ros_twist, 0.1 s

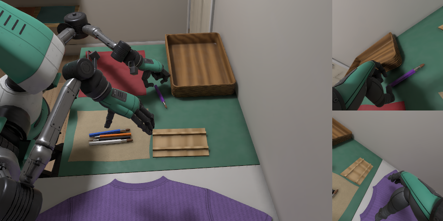R 473 -153 234, 0 0 -100, 100 0 0, 96, tips 15 -12 123, 21 106 124, 4 106 125, -13 107 122, -28 104 102. L 534 283 28, 14 4 -99, -94 -32 -14, 15, tips 17 -26 106, 17 -67 108, 7 -44 74, -10 -40 66, -21 -39 60. Base. Camera 589 -859 937, -1 74 -68, 100 2 0

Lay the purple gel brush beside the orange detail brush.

right_twist: {linear: {x: 0.000, y: 0.000, z: 0.000}, angular: {x: 0.00, y: 0.00, z: 0.00}}
right_gripper: {position: 0.096}
right_thumb: {thumb_x: 0.000, thumb_y: 0.000, thumb_z: 0.000}
right_index: {index_x: 0.000, index_y: 0.000, index_z: 0.000}
right_middle: {middle_x: 0.000, middle_y: 0.000, middle_z: 0.000}
right_ring: {ring_x: 0.000, ring_y: 0.000, ring_z: 0.000}
right_little: {little_x: 0.000, little_y: 0.000, little_z: 0.000}
left_twist: {linear: {x: 0.008, y: -0.001, z: -0.066}, angular: {x: 0.00, y: 0.00, z: 0.00}}
left_gripper: {position: 0.015}
left_thumb: {thumb_x: 0.000, thumb_y: 0.000, thumb_z: 0.000}
left_index: {index_x: 0.000, index_y: 0.000, index_z: 0.000}
left_middle: {middle_x: 0.000, middle_y: 0.000, middle_z: 0.000}
left_ring: {ring_x: 0.000, ring_y: 0.000, ring_z: 0.000}
left_little: {little_x: 0.000, little_y: 0.000, little_z: 0.000}
cmd_vel: {linear: {x: 0.000, y: 0.000}, angular: {z: 0.00}}
